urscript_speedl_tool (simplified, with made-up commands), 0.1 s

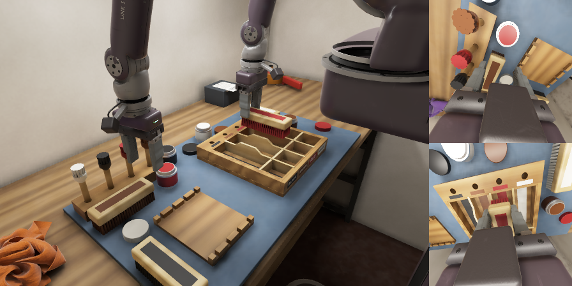R 102 344 789, -1 100 1, 64 0 77, 45. L -165 354 537, 1 100 0, 89 -1 -46, 62. Base. Camera 1276, -1 50 87, 100 2 0

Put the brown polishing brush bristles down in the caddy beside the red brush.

right: speedl(in_tool([0.000, 0.000, 0.000, 0.00, 0.00, 0.00]), a=5)
right: rq_move(159)
left: speedl(in_tool([-0.042, -0.023, 0.058, 0.00, 0.00, 0.46]), a=5)
left: rq_move(87)
set_base([0.000, 0.000, 0.00])
